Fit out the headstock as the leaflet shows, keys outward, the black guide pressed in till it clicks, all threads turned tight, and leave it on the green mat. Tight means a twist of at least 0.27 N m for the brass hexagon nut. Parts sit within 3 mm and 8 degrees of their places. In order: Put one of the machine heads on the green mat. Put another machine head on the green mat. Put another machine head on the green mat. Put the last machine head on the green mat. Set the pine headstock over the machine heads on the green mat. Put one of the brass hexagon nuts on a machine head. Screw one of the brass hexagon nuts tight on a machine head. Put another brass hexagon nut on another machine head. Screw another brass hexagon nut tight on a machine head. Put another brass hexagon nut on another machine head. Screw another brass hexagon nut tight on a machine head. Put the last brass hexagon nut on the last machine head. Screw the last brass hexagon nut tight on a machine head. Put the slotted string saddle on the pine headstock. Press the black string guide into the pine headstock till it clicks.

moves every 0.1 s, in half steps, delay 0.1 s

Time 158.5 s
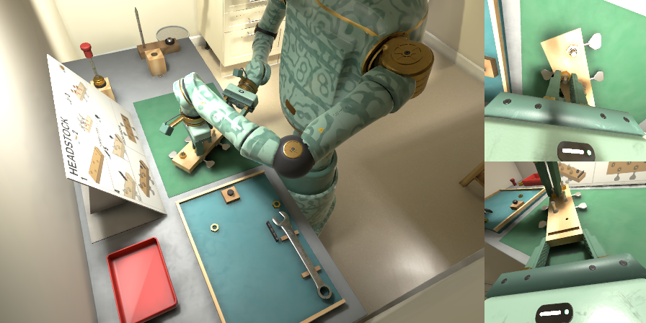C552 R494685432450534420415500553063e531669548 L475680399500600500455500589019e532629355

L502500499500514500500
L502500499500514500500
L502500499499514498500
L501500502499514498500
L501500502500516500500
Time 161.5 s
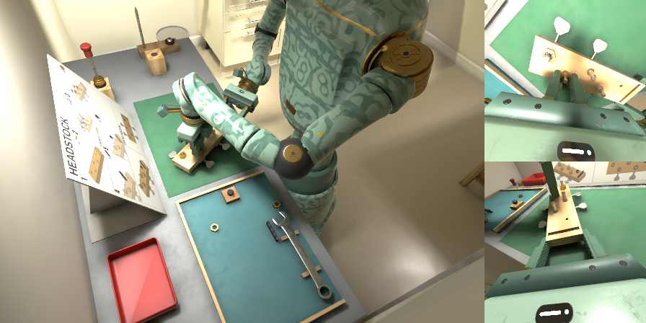C552 R494685432450534420415500553063e531669548 L475680399500600500537500593020e533633356

L500500500500518500500
L500500500500528500500
L500500500500536500500
L501500502500538500500
L501500502500538500500
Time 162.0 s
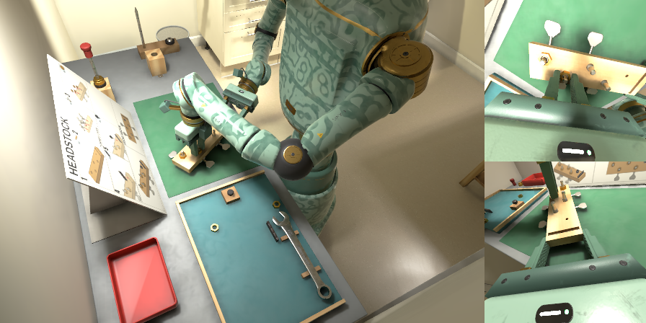C552 R494685432450534420415500553063e531669548 L475680399500600500558500581021e533634357

L501500502500538500500
L501500502500532500500
L500500500500518500500
hold
hold
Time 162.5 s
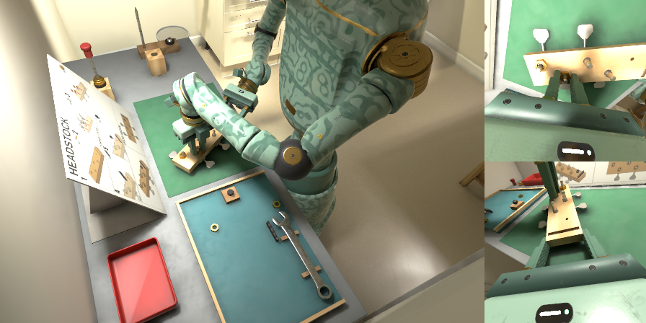C552 R493685432450534420415500553063e531669548 L475680399500600500576500565021e533635357

L500500500500500500510
L500500500500500500508
hold
hold
L502498499500496500500
L502498499500466500500
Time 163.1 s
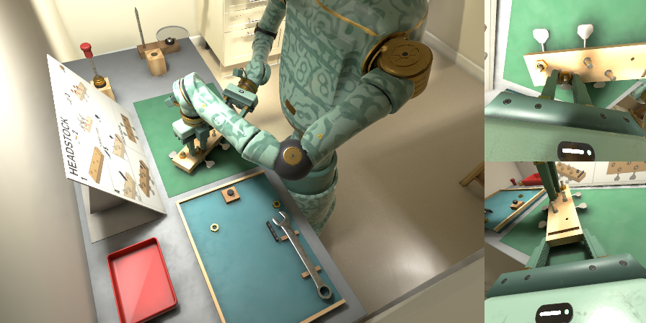C552 R493685432450534420415500553063e531669548 L475680399500600500577500564029e533635358

L500500500500428500500e497494497
L500500500500406500500
L501498502500404500500
L500498500499434502500
L500500500500472500472
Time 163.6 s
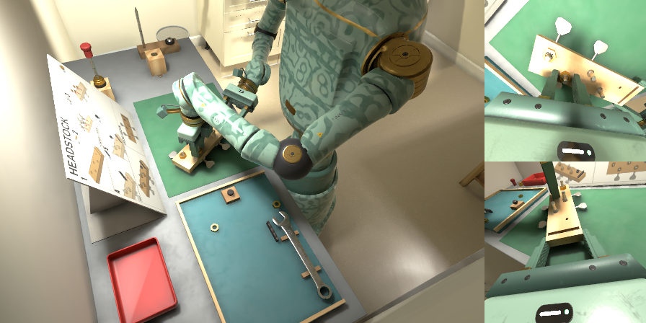C552 R493685432450534420415500553063e531669548 L475680399500600500534500594029e533632356

hold
L500498500500500500500
hold
hold
L500498500500512500500
